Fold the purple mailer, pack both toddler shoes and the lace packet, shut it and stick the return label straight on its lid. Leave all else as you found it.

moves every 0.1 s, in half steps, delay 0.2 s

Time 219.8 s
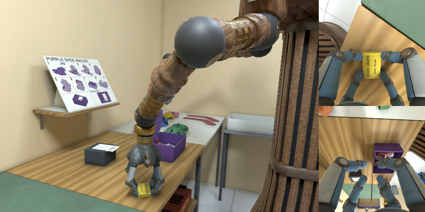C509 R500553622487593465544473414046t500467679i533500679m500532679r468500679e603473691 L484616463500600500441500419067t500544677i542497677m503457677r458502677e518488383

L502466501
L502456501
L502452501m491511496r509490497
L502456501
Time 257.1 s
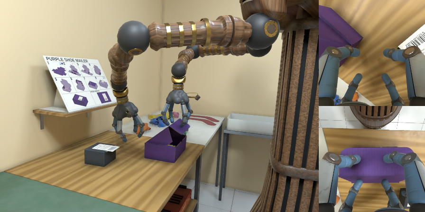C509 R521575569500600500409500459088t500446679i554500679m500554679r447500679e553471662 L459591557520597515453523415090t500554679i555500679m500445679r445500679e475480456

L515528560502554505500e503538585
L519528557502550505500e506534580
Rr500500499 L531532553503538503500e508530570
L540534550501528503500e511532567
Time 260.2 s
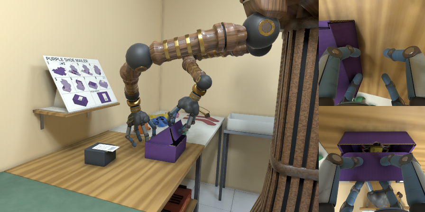C509 R521581569451585517420463454068t500456677i543499677m500543677r456500677e544482651 L475607580524597504412524458090t500554679i554500679m500445679r445500679e477492484

R505514498507500515500t500504500i494501499m500495499r506500499
R507512498t500505499i493501498m501493498r507500498
R506512500503502503500t500504499
R506512500t500499500i497501500m501498500r503499500
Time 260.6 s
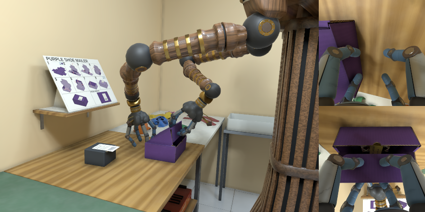C509 R522584569439576521426454451062t500459677i541499677m499541677r458501677e541489646 L475607580524597504412524458090t500554679i554500679m500445679r445500679e477492484

R509512499501500498500t500498501i498501500 L503498499
R510512497498500495500r501499500 Li502499500
R508510496496502492500e504494508
R507510498496502492500
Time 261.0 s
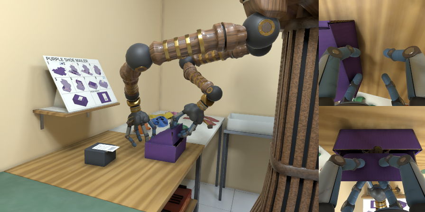C509 R523586569439576522426454451060t500460677i540498677m499540677r461501677e541491645 L475607580524597504412524458090t500554679i554500679m500445679r445500679e477492484

R504506499499500496500
Rm501498499
hold
hold
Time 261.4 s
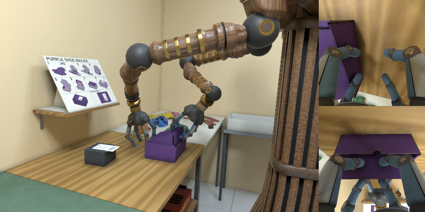C509 R524588568442579520424457452061t500460678i541498677m499540677r460502677e541491645 L475607580524597504412524458090t500554679i555500679m500445679r445500679e477492484

R505498498494500485500
R508496496491500471500 Li502499500
R510494497488500466500 Li502499499
R510496497488500466500e519458536
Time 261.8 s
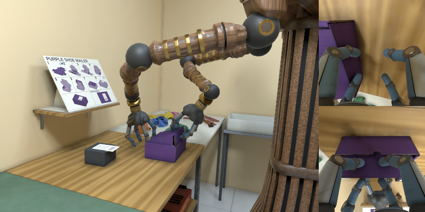C509 R525588568451585518419463453061t500460678i540499677m499540677r460501677e543487649 L475607580524597504412524458090t500554679i555500679m500445679r445500679e477492484

R508498496488500468500e518460534 Li499501500
R505502498487500470500t500503499i497500499m501496499r504499499
R503504499487500470500t500504499i495500499m501495499r506499499
R503506499489500469500t500505499i494500499m501494499r507499499
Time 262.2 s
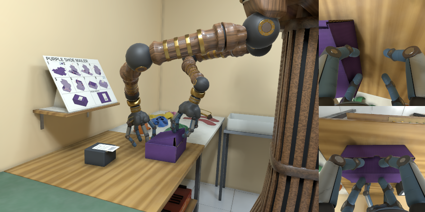C509 R527588567473596510413480456059t500460677i538500677m499539676r461501677e547480656 L475607580524597504412524458090t500554679i556500679m500445679r445500679e477492484

R503508499488500466500t500505499i494500499m501493499r507499498e510484514
R503510499488500468500t500505499i494500499m500493499r508499498e509488511
R500504500492500480500t500495502i507500503m500507503r494499503
Rm500510505
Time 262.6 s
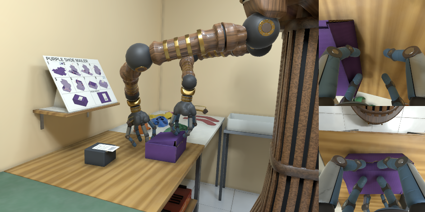C509 R528590567494600502410496457047t500466676i532500675m500533675r467501676e549477658 L475607580524597504412524458090t500554679i555500679m500445679r445500679e477492484

Rm500512505r490500504
Rt500498501m500509503r493500502
Rr498500501
hold
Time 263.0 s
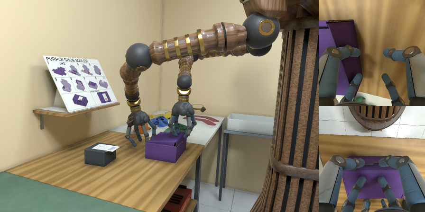C509 R528590567500600500410500457059t500460678i539500678m500539679r461500679e550476659 L475607580524597504412524458090t500554679i555500679m500445679r445500679e477492484

R501504498499500496500m501504501r501500500
R503508499497500490500
R503512499494500485500m501501500
R501512498494500485500
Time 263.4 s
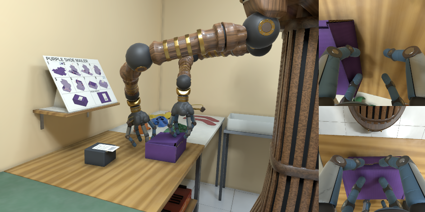C509 R528591567502600499410502457063t500460679i540500679m500543680r460500679e550477659 L475607580524597504412524458090t500554679i555500679m500445679r445500679e477492484

R501510498496500488500m501499500
R503510499497500490500m501498500
R503508499496500492500m501498500
R503506499498500493500m501497499
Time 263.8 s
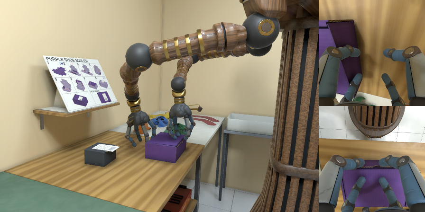C509 R529593567512599496410509457064t500460679i540500679m500543680r460500679e550479659 L475607580524597504412524458090t500554679i555500679m500445679r445500679e477492484

R500506500
hold
Rm500498500
hold
